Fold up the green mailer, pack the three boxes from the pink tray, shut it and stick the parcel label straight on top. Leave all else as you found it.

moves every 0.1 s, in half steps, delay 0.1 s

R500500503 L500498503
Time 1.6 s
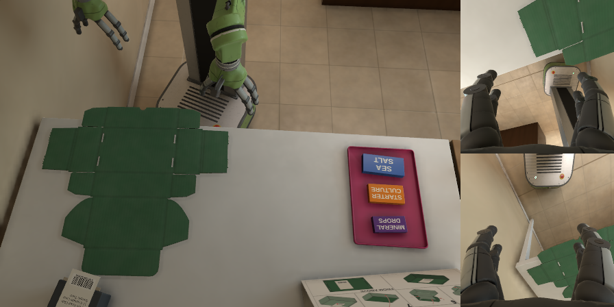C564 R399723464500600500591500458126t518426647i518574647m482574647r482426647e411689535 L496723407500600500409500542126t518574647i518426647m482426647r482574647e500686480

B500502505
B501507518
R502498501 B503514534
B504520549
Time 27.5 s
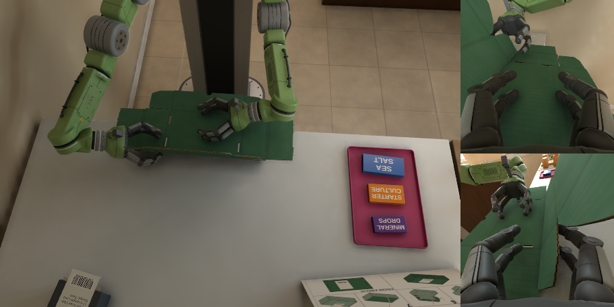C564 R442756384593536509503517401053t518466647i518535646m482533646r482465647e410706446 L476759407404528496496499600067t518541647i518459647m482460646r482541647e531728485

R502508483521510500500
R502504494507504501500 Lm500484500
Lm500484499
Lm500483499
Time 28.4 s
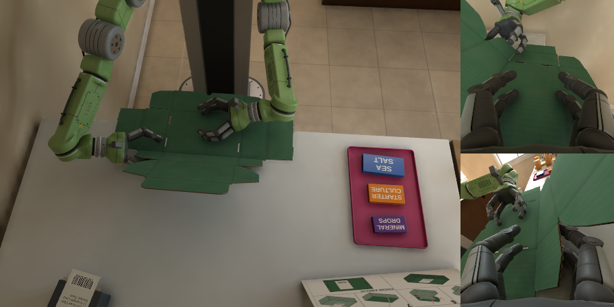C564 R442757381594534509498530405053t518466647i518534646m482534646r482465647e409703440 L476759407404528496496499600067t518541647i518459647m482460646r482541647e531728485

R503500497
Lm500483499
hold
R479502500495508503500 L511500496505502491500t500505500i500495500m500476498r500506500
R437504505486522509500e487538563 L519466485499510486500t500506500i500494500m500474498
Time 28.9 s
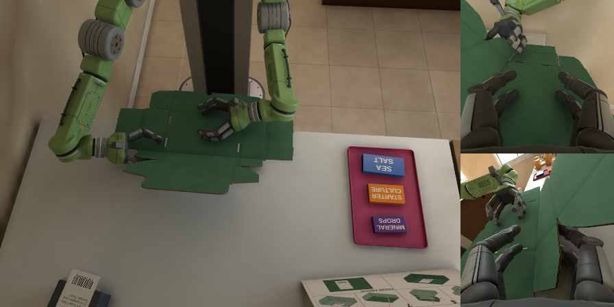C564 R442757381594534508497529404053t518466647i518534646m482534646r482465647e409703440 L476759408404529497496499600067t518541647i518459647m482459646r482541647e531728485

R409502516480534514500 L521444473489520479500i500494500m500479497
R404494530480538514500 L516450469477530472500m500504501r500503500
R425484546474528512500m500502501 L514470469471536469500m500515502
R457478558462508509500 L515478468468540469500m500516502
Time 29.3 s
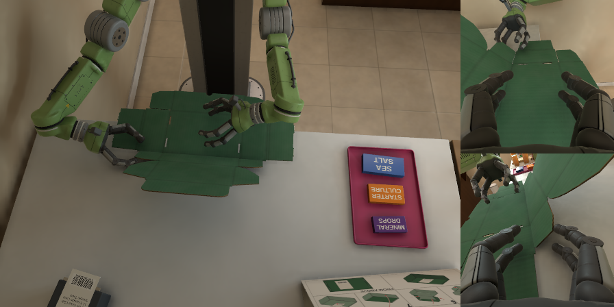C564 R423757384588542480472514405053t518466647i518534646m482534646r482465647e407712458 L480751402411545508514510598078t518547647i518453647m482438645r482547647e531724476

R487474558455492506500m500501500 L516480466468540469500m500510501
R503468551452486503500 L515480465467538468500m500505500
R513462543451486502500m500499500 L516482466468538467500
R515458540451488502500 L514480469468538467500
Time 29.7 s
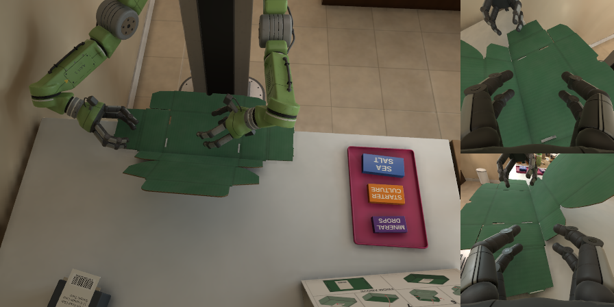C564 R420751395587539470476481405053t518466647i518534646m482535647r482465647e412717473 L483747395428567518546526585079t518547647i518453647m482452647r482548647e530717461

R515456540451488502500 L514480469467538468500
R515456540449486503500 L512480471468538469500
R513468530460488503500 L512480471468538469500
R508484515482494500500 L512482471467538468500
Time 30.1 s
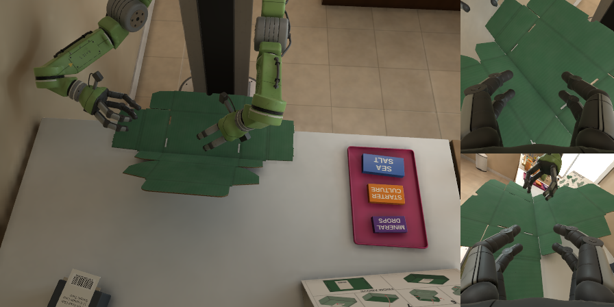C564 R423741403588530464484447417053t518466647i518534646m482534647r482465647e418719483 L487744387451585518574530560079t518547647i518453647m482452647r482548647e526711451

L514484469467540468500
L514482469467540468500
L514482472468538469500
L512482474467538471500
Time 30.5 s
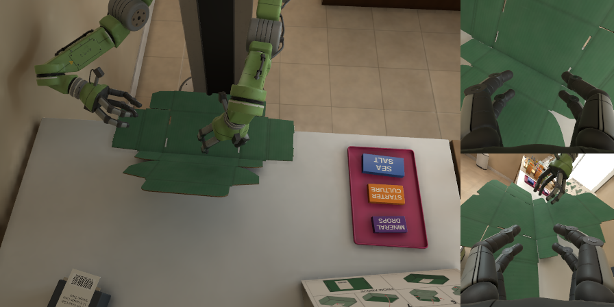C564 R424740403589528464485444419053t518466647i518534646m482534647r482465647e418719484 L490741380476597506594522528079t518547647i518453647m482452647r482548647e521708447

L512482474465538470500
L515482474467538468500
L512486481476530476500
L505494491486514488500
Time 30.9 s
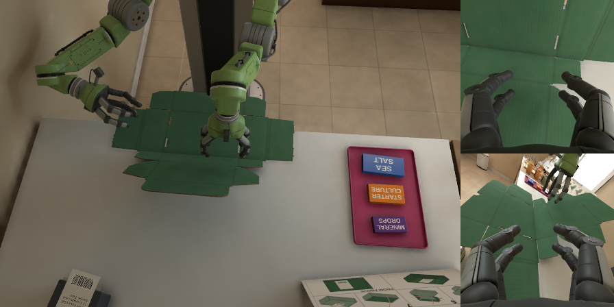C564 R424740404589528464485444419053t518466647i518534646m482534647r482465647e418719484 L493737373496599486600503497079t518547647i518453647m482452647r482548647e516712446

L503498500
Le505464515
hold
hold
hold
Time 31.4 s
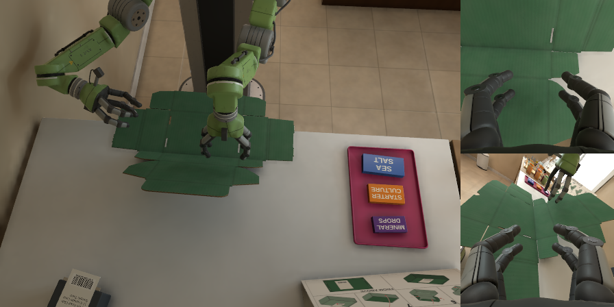C564 R424740404589528465485444419053t518466647i518534646m482534647r482465647e418719484 L494737372499598483600500494079t518547647i518453647m482452647r482548647e515714446

R499498504 L500500503
R500496506
hold
hold
hold
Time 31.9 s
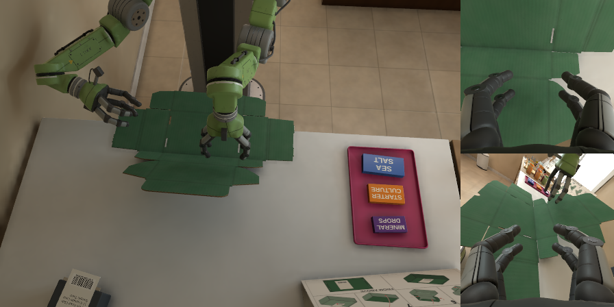C564 R423740404589528464485444419053t518466647i518534646m482534647r482465647e418719484 L494737373499598483600500494079t518547647i518453647m482452647r482548647e515715446

R500500503 B498500500
B488502498
B473504496
B459506494
L504490517 B452506493
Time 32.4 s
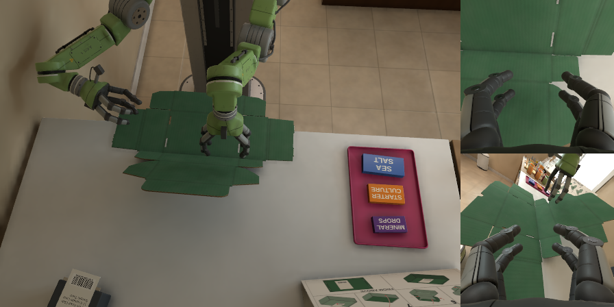C564 R423741408589528464485444418053t518466647i518534646m482534647r482465647e420719490 L493738376499599484600500493079t518547647i518453647m482452647r482548647e516715452

B453506493
R502498501 B464505495
B481503497
hold
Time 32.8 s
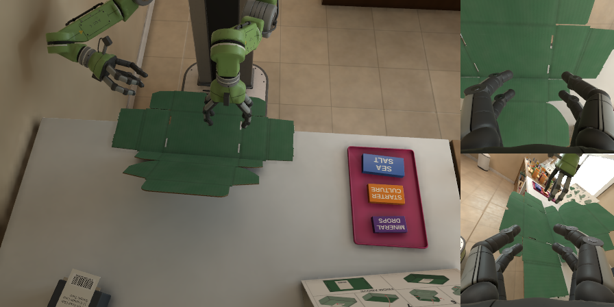C564 R426739432588528462483443420053t518466647i518534646m482534647r482465647e423719510 L495735399498598482600500491079t518547647i518453647m482452647r482548647e518715470

hold
hold
hold
hold
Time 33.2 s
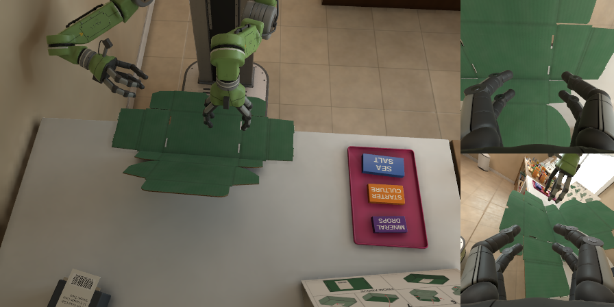C564 R425741429588528462483444419053t518466647i518534646m482534647r482465647e423719511 L495738395498599483600500491079t518547647i518453647m482452647r482548647e518715470

hold
hold
hold
hold
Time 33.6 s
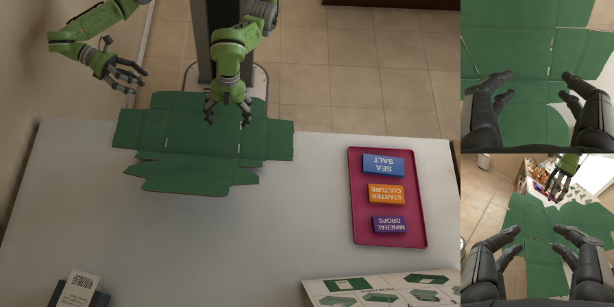C564 R426740432588528462483443419053t518466647i518534646m482534647r482465647e423719511 L495737398498598482600500491079t518547647i518453647m482452647r482548647e518715471

R500504500497500500500 L498506496
R498518511483504498500 L485532484
R494538519469506496500 L471566469
R491550519461508495500 L476590473
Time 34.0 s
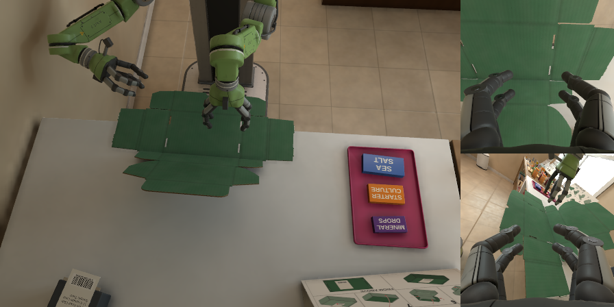C564 R425742431588526460482440422053t518466647i518534646m482534647r482465647e423720512 L493740395498599483600500491079t518547647i518453647m482452647r482548647e517716469

R490552515459508496500 L489596485
R491552513459508496500 L498574496
R492552512461506495500 L503542503
R498560506467506498500 L502522504
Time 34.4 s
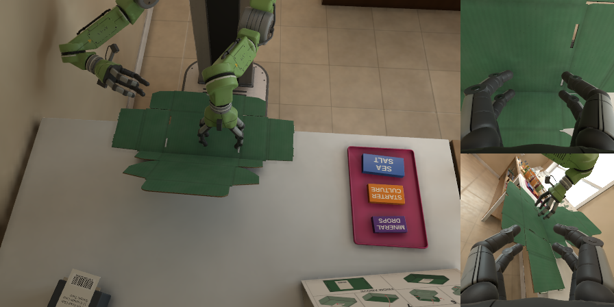C564 R423753434586509450476420445053t518466647i518534646m482534647r482465647e425726515 L490759391499599484600500491079t518547647i518453647m482452647r482548647e517721470

R505566497474506499500 L502518504
R532550491487504499500 L500518503
R560528486 L502524501
R579510489 L503524503
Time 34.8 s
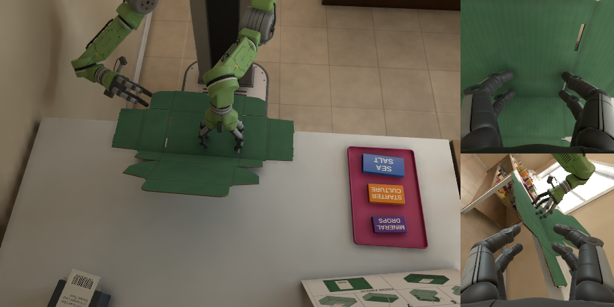C564 R425765433584497446472412462053t518466647i518534646m482534647r482465647e422730513 L490761391498598482600500491079t518548647i518453646m482452647r482548647e517722471

R584500492 Lt500499500i500498501
R584494492 Lt500499500
R579492492503498500500 Li500498502
R549480493513494498500 Li500498502
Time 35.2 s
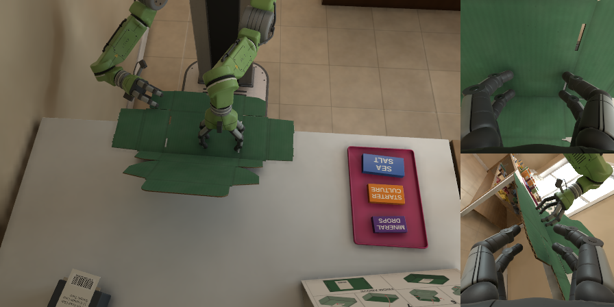C564 R442766431584498446473412461053t518466647i518534646m482534647r482465647e431732519 L490761391498598483600500491079t519548646i518453645m482452647r482548647e517722471

R519468490525488498500
R505466488533484499500
R503470484537484498500 Lt500499501
R503472481538484499500 Li500497502
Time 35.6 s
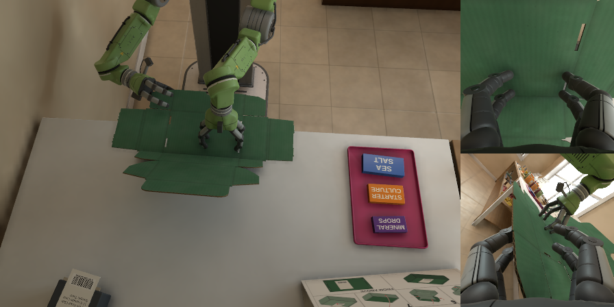C564 R449761430588505453476419446054t518464647i518534646m482534647r482465647e432730519 L490761391498598483600501491079t519548646i518453646m482452647r482548647e517722470

R504470480537486500500
R509460481533490502500t501506500
R513450485529492504500t501507499
R515444483526496504500t501508499 Li500496502
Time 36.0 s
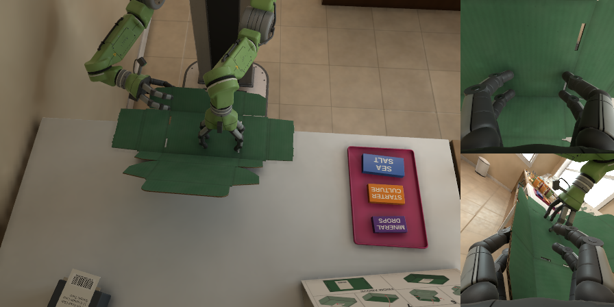C564 R450755427592516465482437425057t518461647i518534646m482534647r482465647e429727513 L490761391498599483600501491078t519548647i518453646m482452647r482548647e517722470

R513446477524498506500t501508499
R509458460525500508500t500504499i500495500m500494499r500507499
R504470445525500508500t500499500i500500501m500500499r500507499
R500486436523502507500i500501500m500501500r500510499 Lt499500500i500496501
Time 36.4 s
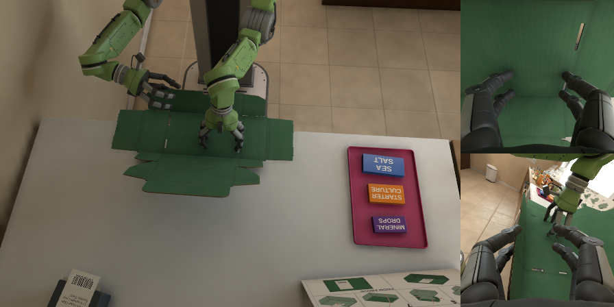C564 R452745422592526471487451414050t519468646i518534646m482533647r482458647e428722509 L490761391497598483600501491078t519547647i518453647m482452647r482548647e517722470

R499502435522504509500r500511499
R499516438522504509500i500501500r500513499
R499524446517502507500r500514498
R498518466509502505500r500514498
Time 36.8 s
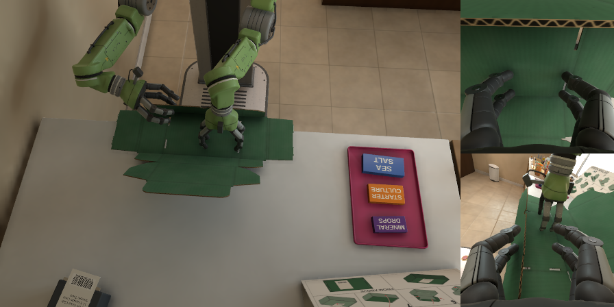C564 R452745409590536476488467406052t519466646i518534646m482534647r482459647e424718495 L490761391497598483600501492078t518547646i518453647m482452647r482548647e517722470

R499506486r500514498
Rr500513499
Rr500512499
hold
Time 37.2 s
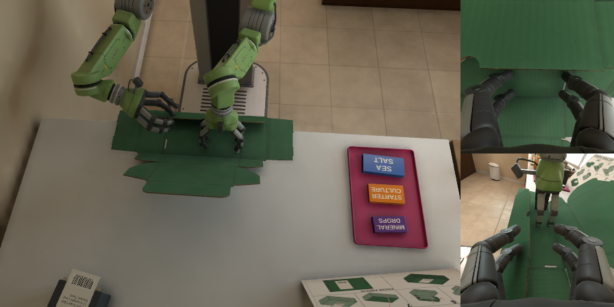C564 R451747405589539477488471405052t519466646i518534647m482534647r482466646e423716491 L490761391497598483600502492078t518547646i518453647m482452647r482548647e517722470

Lt499501501
Rr500508499 Li500496500
R500500503497500500500
R502490528490500496500r500507499
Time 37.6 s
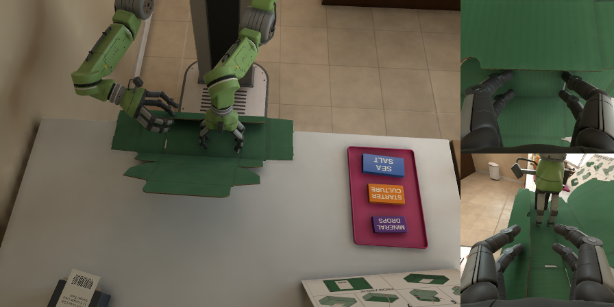C564 R451747405589539477488471405052t519466646i518534647m482534647r482468646e423716491 L490761391497598483600501492078t518547647i518453647m482452647r482548647e517722470

R503480554480498493500
R505484571474498490500r500503499
R503498575470496489500r500500499
R499524565470496489500r500498500 Li500495501
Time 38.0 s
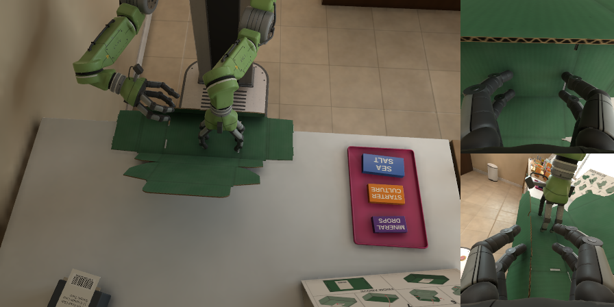C564 R452743414591532473487460409052t519466646i518534647m482534647r482473646e426720502 L490761391498598483600501492079t518547647i518452646m482452647r482548647e517722470

R493542550474498490500r500497501 Lt500501500
R495534530484498491500r500495501 Lt500502500
Rr500495501
Rr500496501
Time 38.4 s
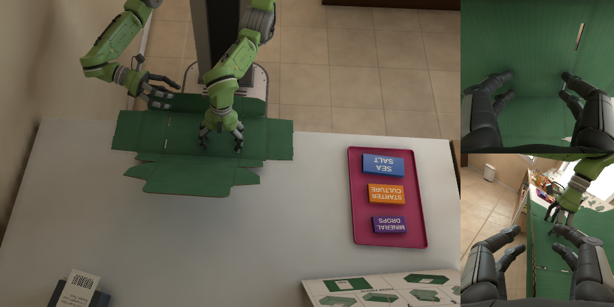C564 R451749425593521469485445418052t519466646i518534647m482534647r482470646e429724511 L490761391498598483600501492079t518547647i518452646m482452647r482548647e517722470

Rr500497500
Lt500502501
Rr500499500 Li500495502
R501502498
R501504498
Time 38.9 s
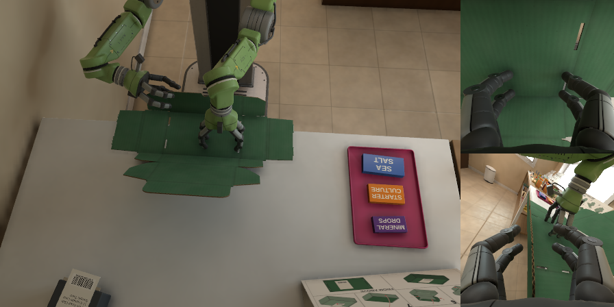C564 R451749425593520469485445418052t519466646i518534647m482534647r482466646e429724511 L490761391498598483600501492079t518547647i518453646m482452647r482548647e517722470

Lt500502500
hold
hold
R482506505482494514500t500505500i500495500m500495500r500505500
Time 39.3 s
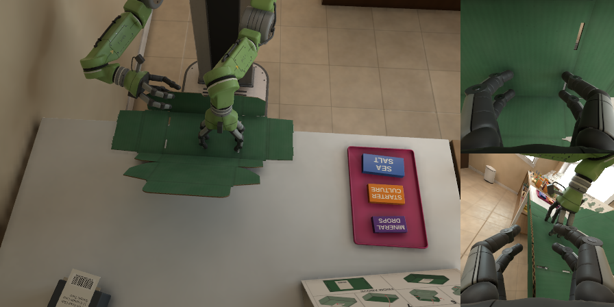C564 R451749425593520469485445418052t519466646i518534647m482534647r482466647e429724511 L490761391497598483600501491079t518547647i518453647m482452647r482548647e517722470

R463512512465486528500
R456514514460484534500t500505500i500495500m500495500r500505500 Li500494500
R457514513460484534500t500505500i500495500m500495500r500505500
R458514514460482534500t500501500i500499500m500498500r500501500 Lt500502500
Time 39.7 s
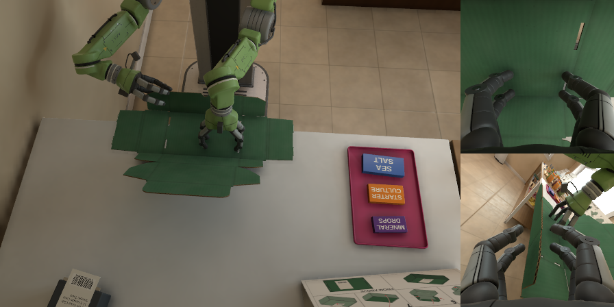C564 R443752428591531471504426433043t519471647i518530647m482529647r482470647e427724511 L490761391497598483600501491079t519547647i518453647m482452647r482548647e517722470

R462508509461482532500t500507498i500489497m500489497r500511497
R479492479475482529500t500502500i500498500m500498500r500502500
R501474448489478525500t500506499i500492498m500492498r500508498
R523470435494476524500
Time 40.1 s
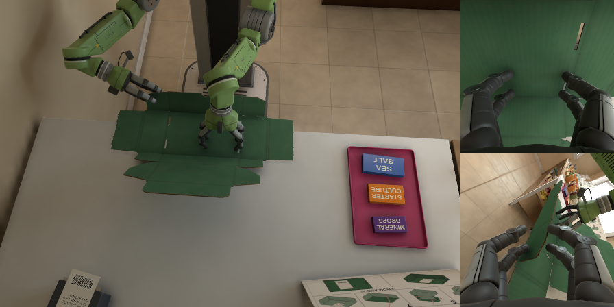C564 R437752426586545475530416455032t519476646i518524646m482523646r482476646e425724508 L490761391498598482600501491079t518547646i518453646m482452647r482548647e517722470

R537476434494476524500t500499501i500501501m500502501r500499501
R538488432493478523500r500498501
R537498431494480519500 Lt500502500
R546506445494480519500
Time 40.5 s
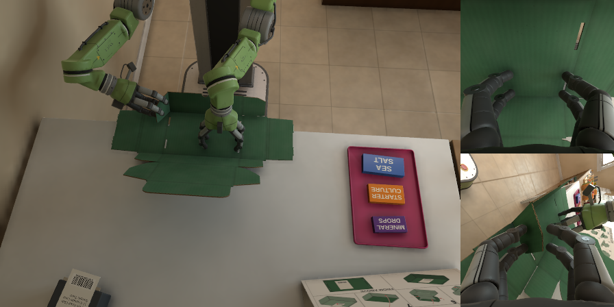C564 R443749412581558488551422465032t519476647i518524646m482524646r482475647e422718493 L490761391498598483600501491079t519548646i518453646m482452647r482548647e517722470

R559508466493480520500i500501500 Li500493501
R569510494490478523500 Li500493501
R573514517490476523500
R566522537490476520500 Lt499502501
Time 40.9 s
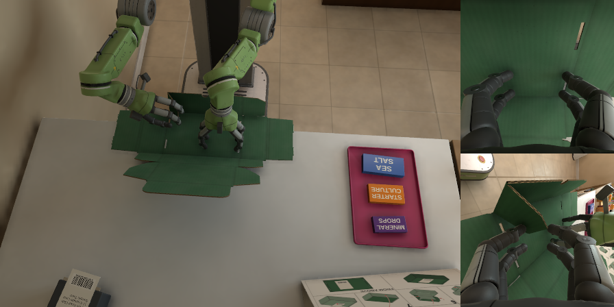C564 R456751407572570498568429480034t519475647i518525647m482525647r482475647e426715483 L490761391497598483600501491079t519548646i518453646m482452647r482548647e517722470

R551524545493478517500t499500499
R529516531496488510500
Li500494501
R502504501
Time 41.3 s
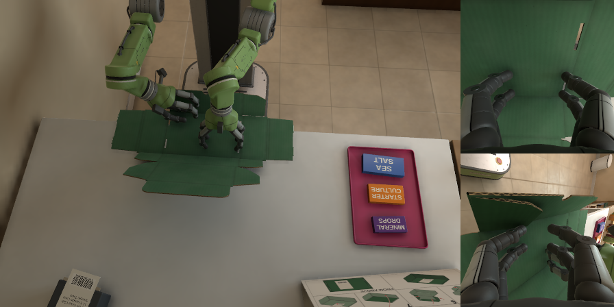C564 R464755414564577503577437492033t518476646i518525647m482525647r482475647e432718488 L490761391498598483600501492079t518547647i518452646m482452647r482548647e517722470

Rt501499501
Rt501498501 Lt500503500
hold
hold
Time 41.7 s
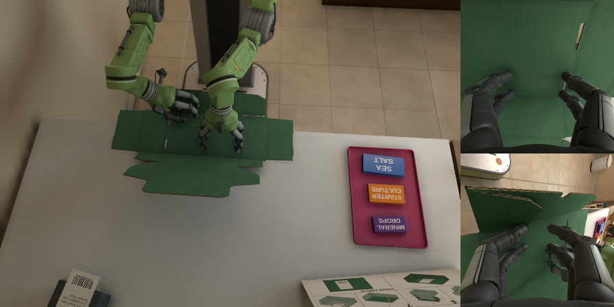C564 R464755414564577503577436492033t518476646i518525647m482525647r482475647e432718488 L490761391498598483600501491079t518547647i518452646m482452647r482548647e517722470

R498500496t501497501 Lt500503501
R477490475504510490500
R452478455507522483500 Lt500504501
R434476457509528478500
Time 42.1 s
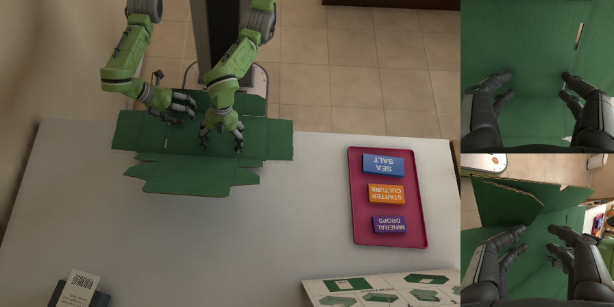C564 R461754411568574501573433487035t519474647i518525647m482525647r482475647e431717486 L490761391498598483600501491079t518547647i518452647m482452647r482548647e517722470

R426482475509528478500 Li500494501
R419490495507524480500t499501500 Lt500504500
R421496508506520481500 Lt500504500
R452500509504512490500
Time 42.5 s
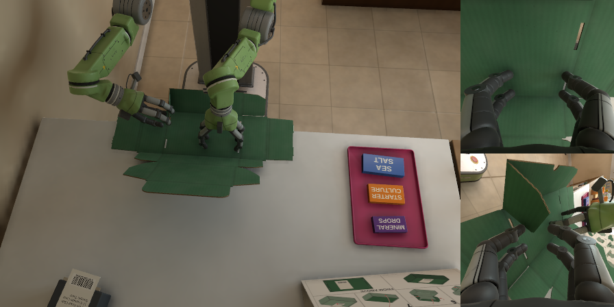C564 R444750407578562491558424470035t519474647i518525647m482525647r482475647e423715484 L490761391498598483600501491079t518547647i518453647m482452647r482548647e517722470

R485500502 Li500493501
R501500498500500500500 Lt500504500
hold
Li500492501
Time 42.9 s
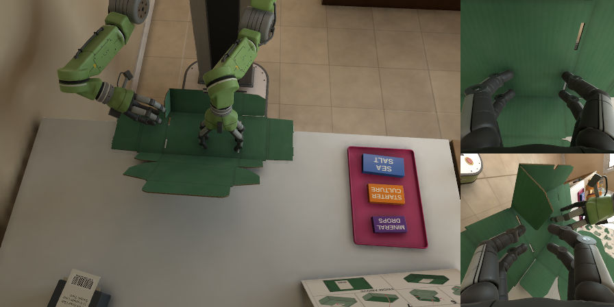C564 R440750407579560489554422467034t518474647i518525647m482525647r482475647e420715485 L490761391497598483600501491079t518548647i518453647m482452647r482548647e517722470

R497496497
R469478486493498502500
R444462472483494504500
R450472466472488507500 Lt500504499i500492500
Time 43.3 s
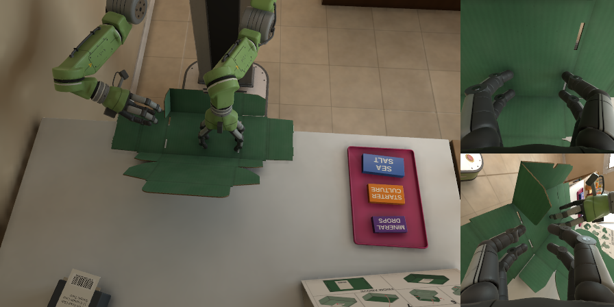C564 R436747405579560488555422471034t518475647i518525647m482525647r482475647e418714484 L490761391497598483600501491079t518548647i518453647m482452647r482548647e517722470

R468492464465484509500
R479502463460484510500
R484504464458484511500 Lt500503500
R482506466458484511500
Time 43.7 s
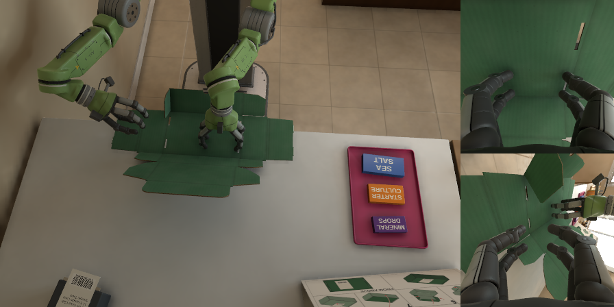C564 R428745397577561481562421499034t518475647i518525647m482525647r482475647e414711479 L490761391497598483600502491079t519548646i518453646m482452647r482548647e517722470

R482506466458484508500 Lt500503501i500492501
R482506466458484508500
R482506466458484511500
R481506464458484511500 Li500492501
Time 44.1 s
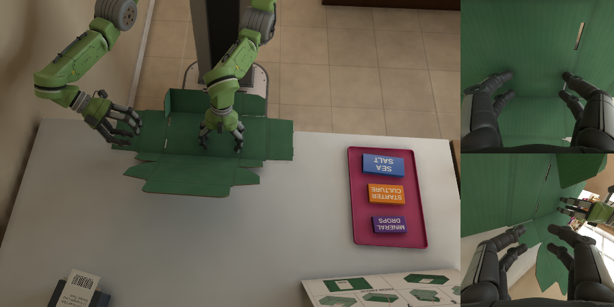C564 R424746390576559472565430530034t518475647i518525647m482525647r482475647e412712476 L490761391497598483600501491079t519548646i518453646m482452647r482548647e517722471

R485510460460484510500
R498530448466488508500
R519548439476492506500 Li500491501
R558544450
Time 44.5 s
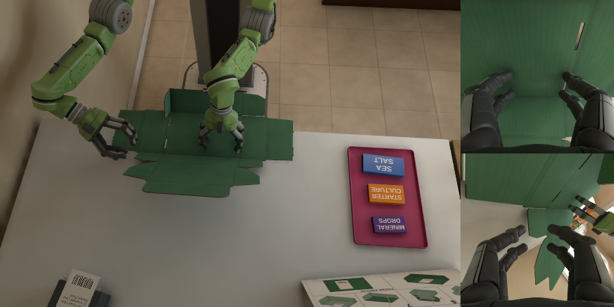C564 R422750380576555465564446555034t518475647i518525647m482525647r482475647e409710471 L490761391497598483600501491079t518548646i518453646m482452647r482548647e517722471

R585526473
R566488513513508503500 Lt499502501
R534454543527514503500
R532452557534518501500
